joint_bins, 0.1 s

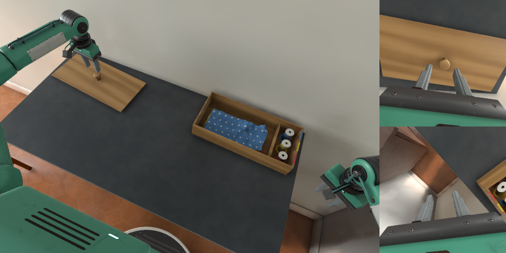R joints 107 79 -101 111 -84 95 -114, 488 -465 993, -1 1 -100, 57 82 0, 41. L joints 97 56 -100 70 95 -87 6, 676 508 949, 1 0 -100, 12 99 0, 46. Torso joints 585. Base. Camera 134 -126 1706, 49 16 -85, 38 -92 5

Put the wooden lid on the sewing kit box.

128 128 128 128 128 128 128 95 125 127 125 126 129 133 127 106 127 128 128 128
